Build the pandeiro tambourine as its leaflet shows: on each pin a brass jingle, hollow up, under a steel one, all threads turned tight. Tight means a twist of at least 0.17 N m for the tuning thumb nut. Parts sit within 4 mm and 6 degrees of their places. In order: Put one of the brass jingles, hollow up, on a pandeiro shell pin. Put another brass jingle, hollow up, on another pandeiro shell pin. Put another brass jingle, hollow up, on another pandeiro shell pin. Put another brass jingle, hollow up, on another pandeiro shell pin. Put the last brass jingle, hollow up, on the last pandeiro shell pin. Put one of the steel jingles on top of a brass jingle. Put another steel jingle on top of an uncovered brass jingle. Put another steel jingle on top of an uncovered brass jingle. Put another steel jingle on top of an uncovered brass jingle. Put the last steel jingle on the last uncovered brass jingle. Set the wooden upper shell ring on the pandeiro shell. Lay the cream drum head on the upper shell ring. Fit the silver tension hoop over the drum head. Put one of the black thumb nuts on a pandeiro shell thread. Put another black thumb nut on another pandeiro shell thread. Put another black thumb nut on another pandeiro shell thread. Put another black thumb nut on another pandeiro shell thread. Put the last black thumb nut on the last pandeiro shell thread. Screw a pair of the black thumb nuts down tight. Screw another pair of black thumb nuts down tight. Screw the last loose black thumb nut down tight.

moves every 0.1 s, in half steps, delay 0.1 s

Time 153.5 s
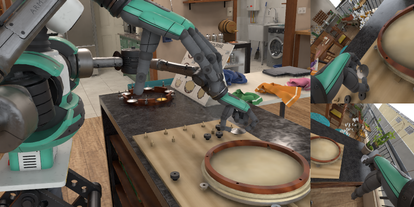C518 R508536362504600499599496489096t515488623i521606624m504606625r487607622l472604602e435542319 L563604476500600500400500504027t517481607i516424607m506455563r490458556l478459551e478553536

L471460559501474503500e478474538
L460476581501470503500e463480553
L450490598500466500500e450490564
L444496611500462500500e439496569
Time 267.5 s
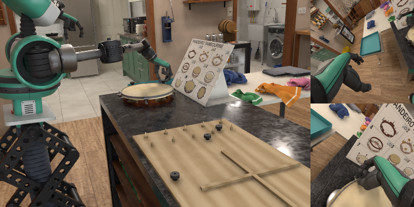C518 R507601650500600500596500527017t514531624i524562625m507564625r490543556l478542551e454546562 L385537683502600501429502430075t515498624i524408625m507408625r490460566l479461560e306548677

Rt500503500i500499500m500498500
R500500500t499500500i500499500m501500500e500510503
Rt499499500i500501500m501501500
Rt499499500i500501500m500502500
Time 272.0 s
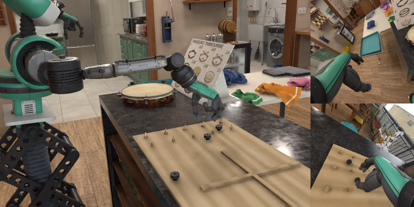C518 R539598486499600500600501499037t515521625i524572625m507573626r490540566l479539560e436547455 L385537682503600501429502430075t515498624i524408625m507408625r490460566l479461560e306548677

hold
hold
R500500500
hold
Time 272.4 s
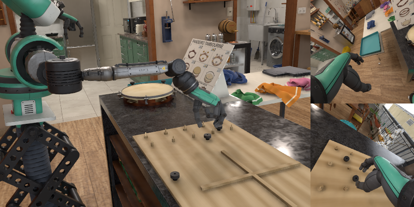C518 R540601483499600500600501498037t515521625i524572625m507573626r490540566l479539560e435547455 L385537682503600501429502430075t515498624i524408625m507408625r490460566l479461560e306548677

hold
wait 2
R497520497499500499500
R496540496
R496544496
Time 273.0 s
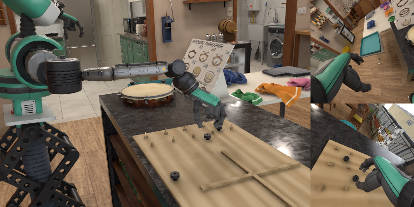C518 R540603482500600500600500498037t515521625i524572625m507573626r490540566l479539560e435547455 L385537682503600501429502430075t515498624i524408625m507408625r490460566l479461560e306548677

R499536499
R500522500
R500508500
hold
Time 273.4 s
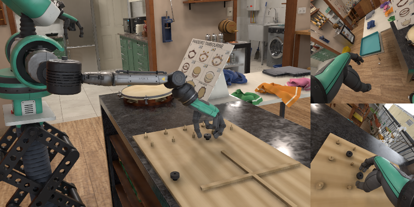C518 R539610482500600500600500498037t515521625i524572625m507573626r490540566l479539560e436548455 L385537682503600501429502430075t515498624i524408625m507408625r490460566l479461560e306548677

hold
Rt500507500i500495500m500494500
Rt500512500i500489500m500488500
R499498499t500509500i500491501m500491500
Rt500506499i499498500m499497499l500500499
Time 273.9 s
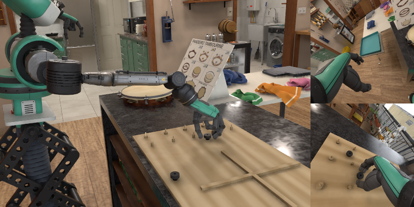C518 R539611482500600500600500498026t515526625i524568625m507567626r490540566l479539560e435548455 L385537682503600501429502430075t515498624i524408625m507408625r490460566l479461560e306548677

Rt501509497i499497499m499497498r500500497l501500497
Rt501512496i499496498m500495497
Rt501510497i499495498r500500497l501501497
Rt500509498i499494498m500494498r500500497l501501497
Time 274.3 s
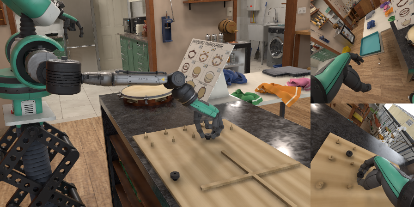C518 R539610482500600500600500498018t515532624i524565625m506564625r490540564l479539557e435548455 L385537682503600501429502430075t515498624i524408625m507408625r490460566l479461560e306548677

hold
Rr500500497l500500498
Rr500500497l500500498
hold
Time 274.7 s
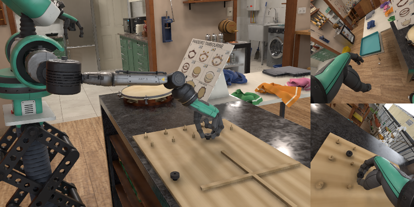C518 R539610482500600500600500498018t515531624i524564625m506563625r490540560l479540554e435548455 L385537682503600501429502430075t515498624i524408625m507408625r490460566l479461560e306548677

Rt501510497r500501498l500501498
R499488501
R499468501
R494444506500492500500t500510497r499501499l500501499
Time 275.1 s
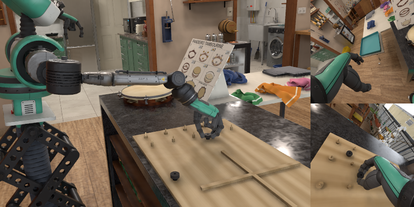C518 R539610482500600500600500498017t515531624i524564625m506563625r490541558l479540552e435548455 L385537682502600501429502430075t515498624i524408625m507408625r490460566l479461560e306548677

R489426517500482500500
R479426533500474500500
R466440551500468500500r500501499
R453460572500464500500
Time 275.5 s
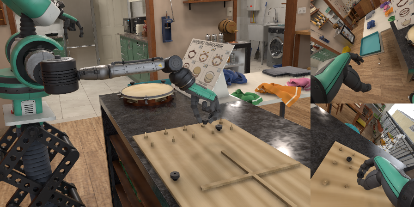C518 R536596485500600500600500510017t514531624i524564625m506564625r490542557l478541551e433546453 L385537682502600501429502430075t515498624i524408625m507408625r490460566l479461560e306548677

R439480592500462500500
R431492606500460503500
R428498609500460503500
R429502610500460500500
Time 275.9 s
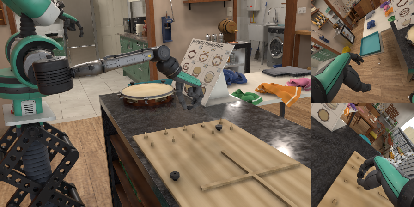C518 R524590504501600499593500537017t514531624i524564625m506564625r490542556l478541551e429546451 L385537682502600501429502430075t515498624i524408625m507408625r490460566l479461560e306548677

R428502612501460501500
R428502612501460501500
R426502610501460501500
R428500612501460501500
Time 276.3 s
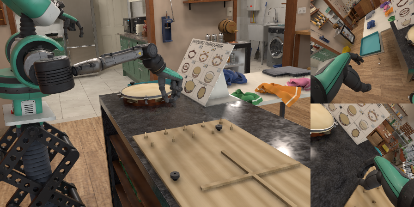C518 R509590528501600499578500562017t514531624i524564625m506564625r490542556l478541551e431545452 L385537682502600501429502430075t515498624i524408625m507408625r490460566l479461560e306548677

R429500610501460501500
R429502610500460500500
R428500609500460500500e555504538
R428500609501460501500e557500545
